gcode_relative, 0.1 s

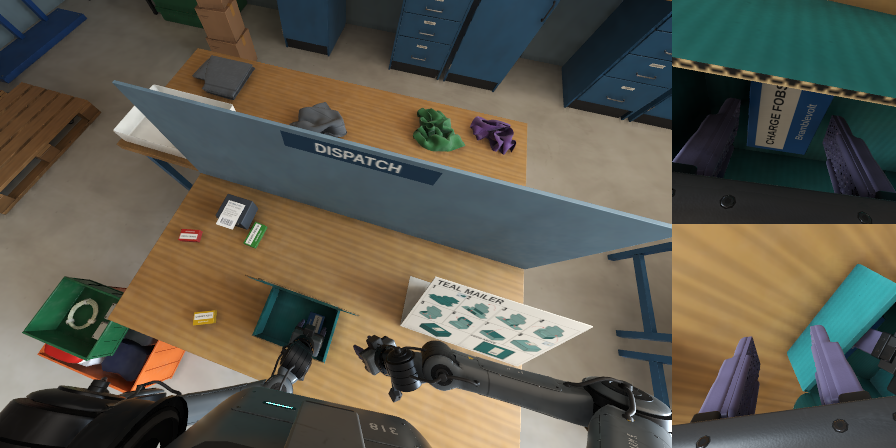R 130 -97 924, 5 33 -94, -60 77 24, 44. L 143 82 832, 34 -5 -94, 14 99 0, 71. Base. Head 10 69. Camera 215 10 1720, 36 6 -93, 18 -98 0

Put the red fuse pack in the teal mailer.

T2 G91 G1 X0.9 Y1.9 Z27.9
